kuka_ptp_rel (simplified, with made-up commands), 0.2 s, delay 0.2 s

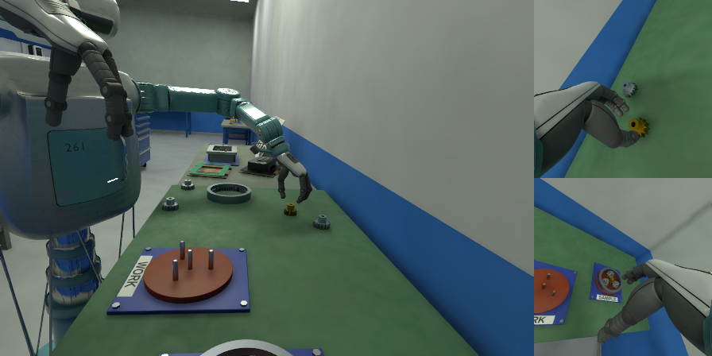R joints 126 56 -92 106 83 -83 50, 519 -267 1189, 0 0 -100, 100 0 0, 96, tips 15 -12 123, 24 105 124, 6 106 125. L joints 100 54 -108 90 66 -45 44, 604 318 940, 0 0 -100, -100 7 0, 41, tips 15 -18 124, 24 -74 126, 6 -74 125. Torso joints 307. Base. Camera 857 -493 1231, -37 89 -27, 91 41 7

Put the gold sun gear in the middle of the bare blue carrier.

L: GRIP(40.3)
